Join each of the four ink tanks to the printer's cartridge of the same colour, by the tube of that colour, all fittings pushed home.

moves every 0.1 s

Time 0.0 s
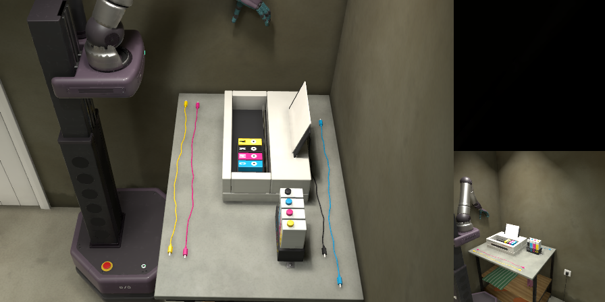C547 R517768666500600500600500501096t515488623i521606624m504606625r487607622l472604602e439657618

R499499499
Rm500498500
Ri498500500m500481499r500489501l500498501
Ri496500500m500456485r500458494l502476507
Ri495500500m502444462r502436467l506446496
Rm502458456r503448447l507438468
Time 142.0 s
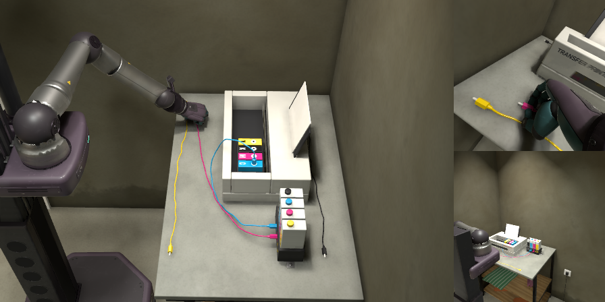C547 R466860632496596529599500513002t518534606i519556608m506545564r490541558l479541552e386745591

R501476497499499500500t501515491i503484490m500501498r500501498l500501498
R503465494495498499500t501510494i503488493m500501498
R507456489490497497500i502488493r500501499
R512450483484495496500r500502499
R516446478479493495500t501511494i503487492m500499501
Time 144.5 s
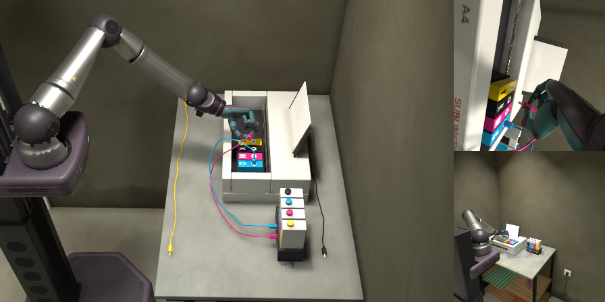C547 R517815562548552429583500556002t519534607i518556609m506546562r490544555l478542550e406724581

R499499498
hold
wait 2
R500500496496500498500
R502502491492500496500
R505505484486500493500
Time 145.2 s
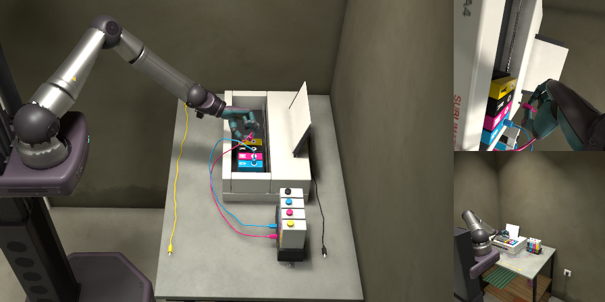C547 R517815560549548427583501556002t519534607i518556609m506546562r489544555l478542550e406726582

R507508478482499491500
R507511478482499491500
R505512482485499492500
R503509489491500495500
R501507494
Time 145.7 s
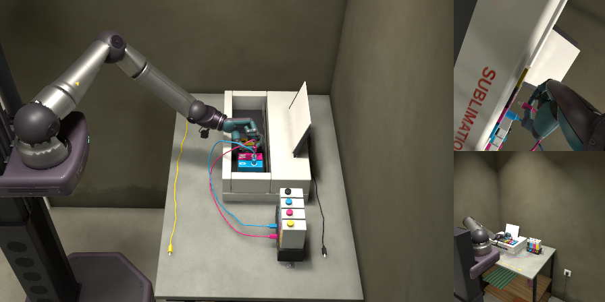C547 R521819552553524419583504556002t519534607i518556609m506546562r489544555l478542550e407741584

R500504498499500499500
R499504499
R498502499
R498502500
R499501500
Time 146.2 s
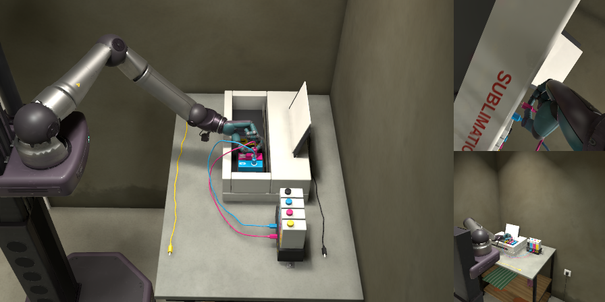C547 R521821552554523419583504556002t519534607i518556609m506546562r489544555l478542550e407743584

R500501500
R501500498
R500500497
R499500497
R498500498
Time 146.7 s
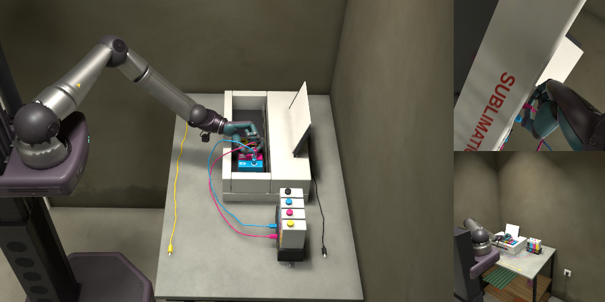C547 R521821552554523419583504556002t519534607i518556609m506546562r489544555l478542550e408744584

R498501499
hold
R499501500t499511494i503486491m500499501
Rt500513492i504484489
Rt500515491i504482487
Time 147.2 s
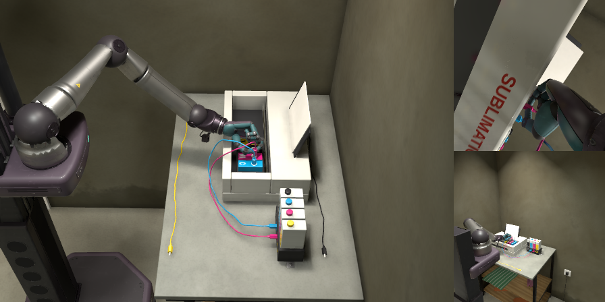C547 R521821552554523419583504556002t518534607i518556609m506545562r489544555l478542550e408744584

Rt501517489i505481485
Rt501519488i505479484
Rt502521486i506477481
R498498499
R498495499
R499495500
R500496501t501517489i505480485
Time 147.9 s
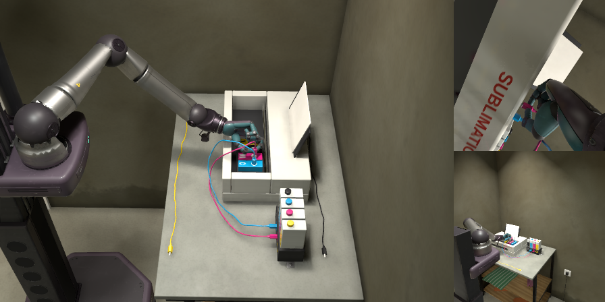C547 R521821552554523419583504556001t518534607i518556609m506545563r489544555l478542550e407743584

R500499501t500513492i504484488m500501499r500500499l500501499
R499501500t500509495i503487492
R500501500i503487491
Rr500500501l500499501
R501500499
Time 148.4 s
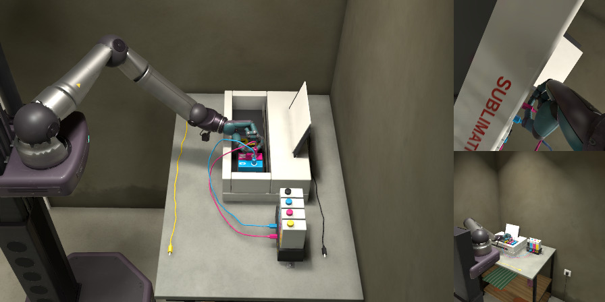C547 R521821553554523419583504556002t518534607i518556609m506546562r490544555l478543550e408743584

R500501497
R499501497
R497500498
R497501499
Rt500511494i503486491m500500501l501500500
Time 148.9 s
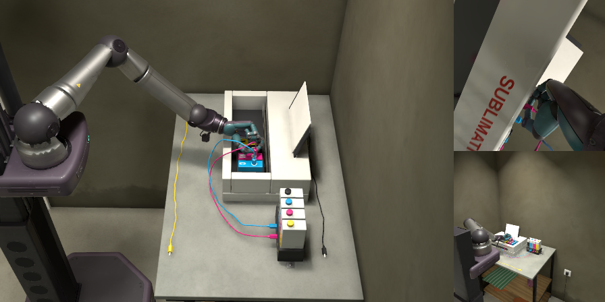C547 R521821552554523419583504556002t518534607i518556609m506546562r490544556l477542551e408744584

Rt500510494i503487491
R500501499t500512493i503485489
Rt501514492i504483488
Rt501516490i504481486
Rt501518488i504480484
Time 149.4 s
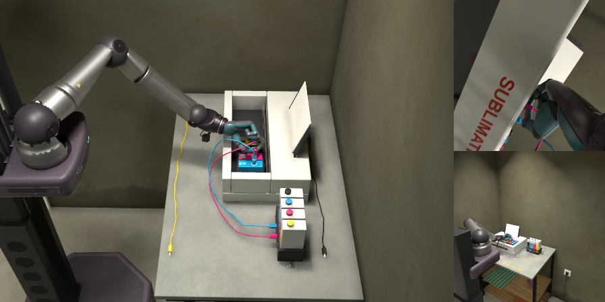C547 R521821553554523419583504556002t517534607i519556609m506546563r490544556l478542551e408744583

R499500499t502521486i505477481
R499498499
R498495499
R496495499
R495496499t501517489i504480485
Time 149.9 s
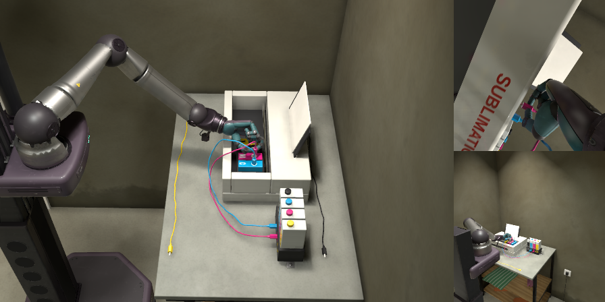C547 R521821553554523419583504556002t518534607i519556609m506546563r490544556l478542551e407743584

R495499499t501513492i503484488m500500499r500500499l500501499
R497500499t500509495i502487492
R499501499
R500501499i502487491l501500501
R500501498
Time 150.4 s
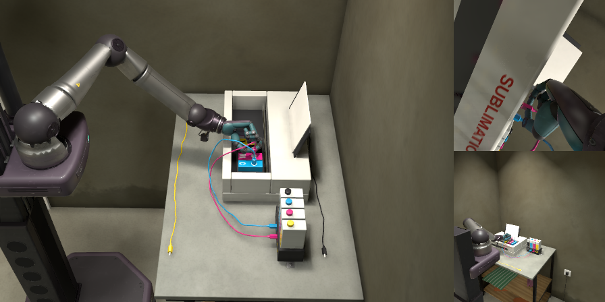C547 R520821553554523419583504556002t517533607i519556609m506546562r490543555l478543550e407743584

R500500497
R499500497
R498500498
R498501499
hold
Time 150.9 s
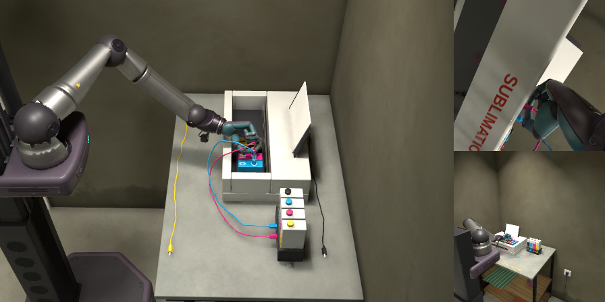C547 R520822552554523419583504556002t517533607i518556609m506546562r490544555l478543551e407744584

R499500500
R499500499
Rt501512493i503485490m500500501r500500501l500499500
Rt501509495i503487492
hold
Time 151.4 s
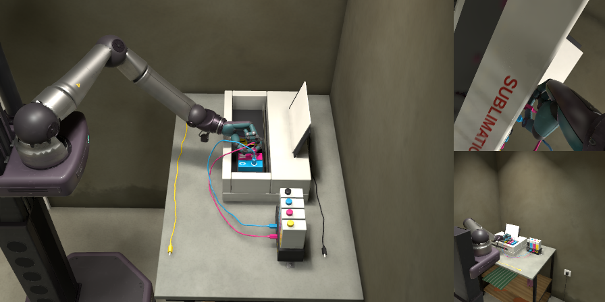C547 R520822552554523419583504556002t517533607i518556609m506546562r490543556l478542551e407744584

Rt501513493i503484489
R498501498503500499500t501510494i503486491r500500499
R497502497505500498500
R497504496507500499500t501513493i503484489
R498504495506500500500t502516491i504482487
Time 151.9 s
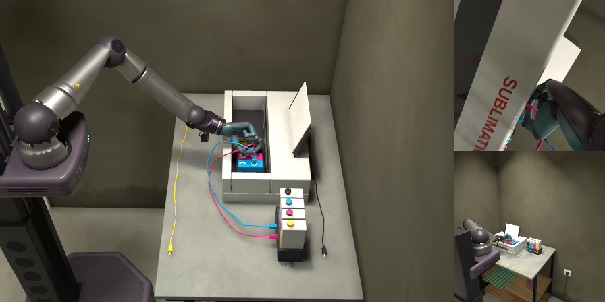C547 R520822552554527420583499556002t518534607i519556609m506546563r490543555l478542550e406744584

R498505495505500500500t502518489i505480484
R496506496t502520487i505478482
R496507498t503522485i506477480
R495508499500500500500t503523485i506476479
R496508500
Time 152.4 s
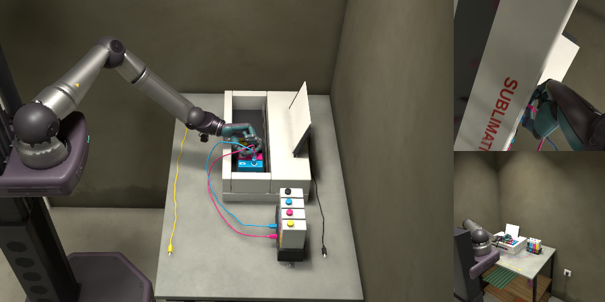C547 R520823552554529421583496556002t517534606i518556609m506546563r490543555l478542550e406745585

R496509501
R498509500
R499509499
R499509497
hold
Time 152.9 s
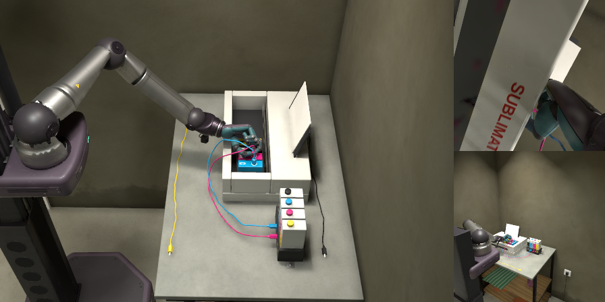C547 R520825552554529421583497556002t516534606i518556609m506546563r490543555l478542550e406746584

R498506496t504523484i506476480
R497505496
hold
R497505498
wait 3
R498501498497500505500t502512493i503486491
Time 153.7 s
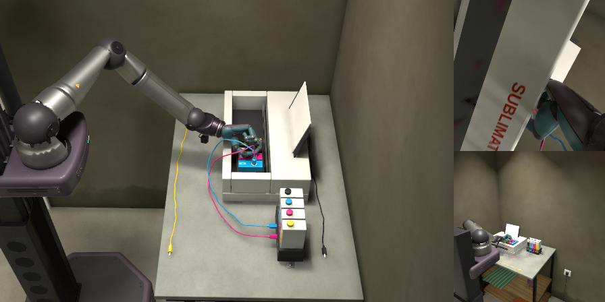C547 R520825552554529421583497556001t516535606i518556609m506546563r490543555l478542550e406747584

R499498499495500508500t500499500i500499500
R499497499496500507500t500498500i500502500
Rt499495500i499504500
Rt499490500i499512499m500499503r500499502l500499501
Rt500492500i499511498m500498507r500496504l501498505
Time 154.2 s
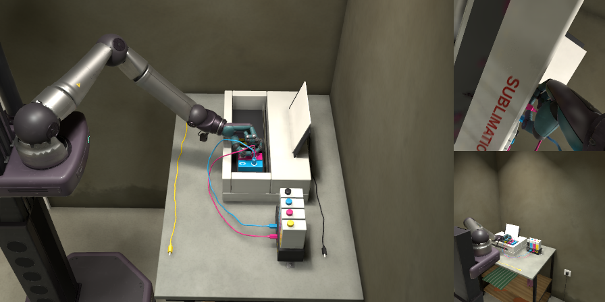C547 R520824552552529420583505556009t516529606i518562609m506545563r490543556l478541551e408742584

Rt501498500i500507498m500498507r500499505l501499504
Ri500500499m500499507r500499503l501498504
Rm500500505r500500506l501499504
hold
Rm500500502l500501503
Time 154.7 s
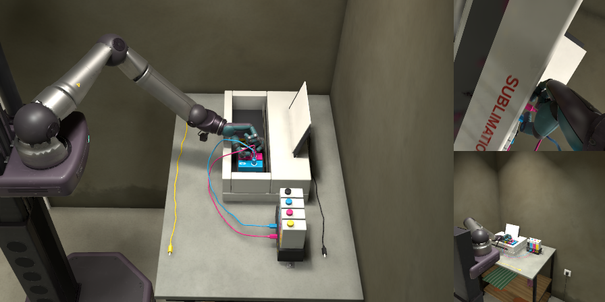C547 R520824552552529420583505556013t517527606i517567608m506543573r490540563l479539557e408742584

Rr500500502l500500502
hold
hold
R498499500
R496498503
R493497509
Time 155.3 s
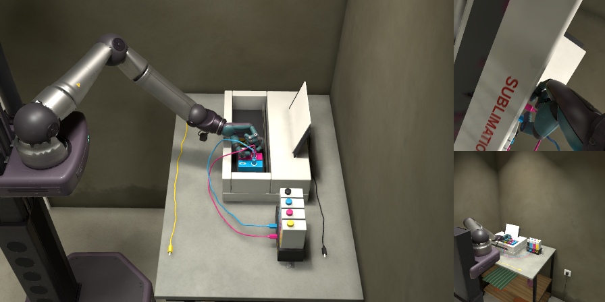C547 R519824552552529420583505556013t517527606i517567608m506543574r490540566l479539559e407742584

R490495515
R488492522501500501500
R488487527504500502500
R489478529509500504500
R491473527513501506500
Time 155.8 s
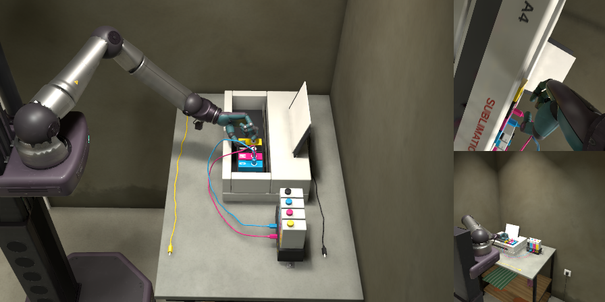C547 R515820563552534421583505556013t517527606i517567608m506543574r490540566l479539559e404734584

R494470522516501507500
R497472516517501508500
R498478510514500506500
R499485506510500504500
R498492502506500502500
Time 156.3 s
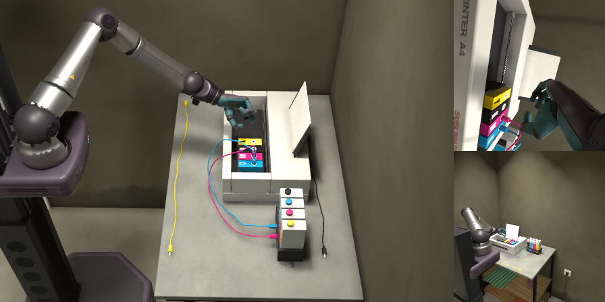C547 R513810571547555431583500556013t517527606i517567608m506543574r490540566l479539559e404717580

hold
hold
hold
R498497494502501501500t500499500i500501500
R497494488505502503500e505486492
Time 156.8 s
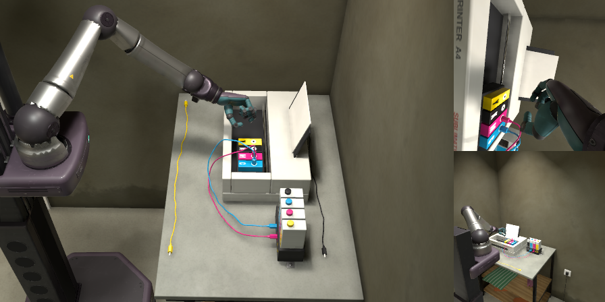C547 R513809570545559433583500556013t517527606i517567608m506543574r490540566l479539559e404715579

R495488476510504506500
R492484464514506508500
R489479452519508510500
R487477443523510512500
R486479437525511513500e504467475
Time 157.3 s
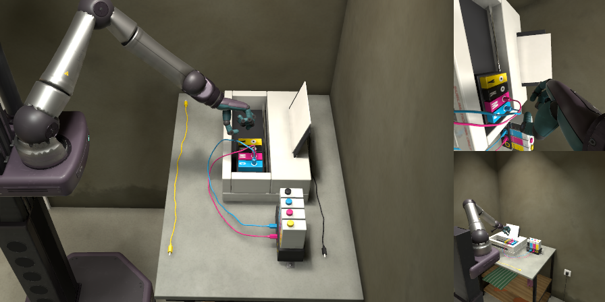C547 R509802552529580447589498546014t517527606i517568608m506543574r490540566l479539559e405701571

R485483435527511512500e507476477
R483489433528510511500
R483493433530510508500
R484495432530511507500e534482457
R484497431530511507500e539485449
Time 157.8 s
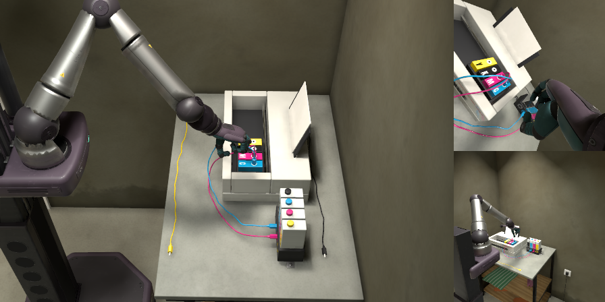C547 R501798524510598485596495529014t517527606i517568608m506543574r490540566l479539559e413691558

R484498431530511507500e542489442
R483500431531510507500e544496437
R483500432531510507500e543503434
R483500433530510507500e541509432
R484500440527509507500e535513436
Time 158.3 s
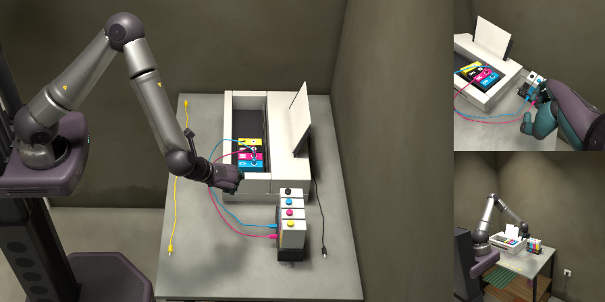C547 R494798496500595531599496511014t517527606i517568608m506543574r490540566l479539559e432690530

R486500448523508506500
R490501462517506504500
R493500475511504502500
R496500488506502501500
hold
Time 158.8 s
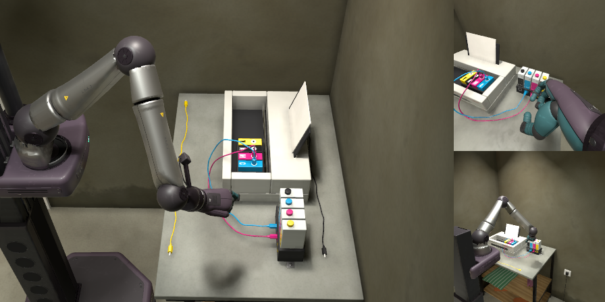C547 R491798483499586550600500503014t517527606i517568608m506543574r490540566l479539559e440694512

hold
hold
hold
B501500500
B508498500
B521494500
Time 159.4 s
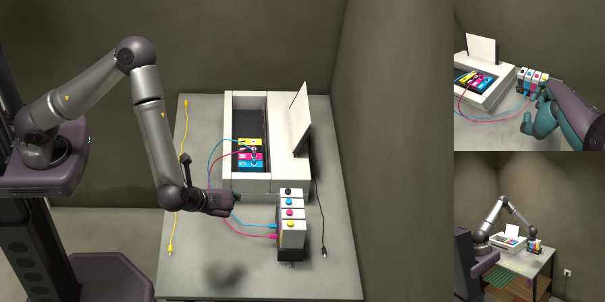C547 R492798482499586550600500503014t517527606i517568608m506543574r490540566l479539559e442695511

B535489500
B546486500
B551485500
B552485499
B547486499
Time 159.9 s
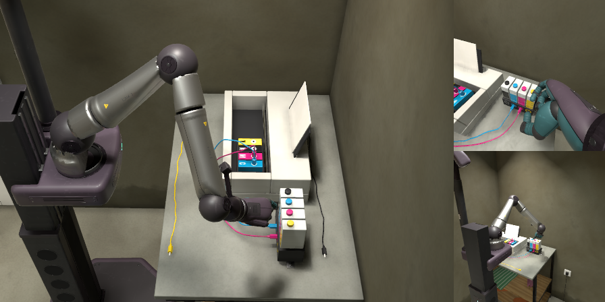C547 R519799475499586550600500503014t517527606i517568608m506543574r490540566l479539559e466695504

B539489500
R496498500 B526492500
B512496500
hold
hold
